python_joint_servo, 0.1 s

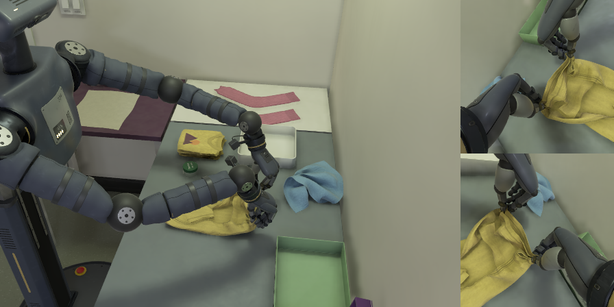R joints 55 0 -42 49 38 -69 2, 662 5 67, -21 0 -98, 85 50 -18, 0, tips 13 40 125, 18 52 126, 4 48 126, -13 47 122, -27 48 109. L joints 61 24 -63 59 67 -61 -1, 663 144 68, -21 0 -98, -84 50 18, 0, tips 15 -38 125, 20 -50 125, 5 -48 126, -13 -47 122, -28 -48 110. Torso joints 739. Base. Camera 688 -962 1042, -8 79 -60, 99 11 1
right.servo_j([0.963, -0.008, -0.732, 0.860, 0.665, -1.199, 0.039])
right.gripper.move(0.000)
right.move_thumb(0.013, 0.040, 0.125)
right.move_index(0.018, 0.052, 0.126)
right.move_middle(0.004, 0.048, 0.126)
right.move_ring(-0.013, 0.047, 0.122)
right.move_little(-0.027, 0.048, 0.109)
left.servo_j([1.067, 0.425, -1.104, 1.031, 1.176, -1.071, -0.017])
left.gripper.move(0.000)
left.move_thumb(0.015, -0.038, 0.125)
left.move_index(0.020, -0.050, 0.125)
left.move_middle(0.005, -0.048, 0.126)
left.move_ring(-0.013, -0.047, 0.122)
left.move_little(-0.028, -0.048, 0.110)
torso.move(0.739)
base.move(0.000, 0.000, 0.000)

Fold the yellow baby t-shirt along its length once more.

right.servo_j([0.971, -0.026, -0.730, 0.791, 0.664, -1.133, 0.000])
right.move_thumb(0.017, 0.063, 0.116)
right.move_index(0.019, 0.037, 0.120)
right.move_middle(0.005, 0.041, 0.123)
left.servo_j([1.058, 0.404, -1.103, 0.984, 1.160, -1.022, -0.048])
left.move_thumb(0.017, -0.061, 0.116)
left.move_index(0.019, -0.036, 0.119)
left.move_middle(0.005, -0.042, 0.122)
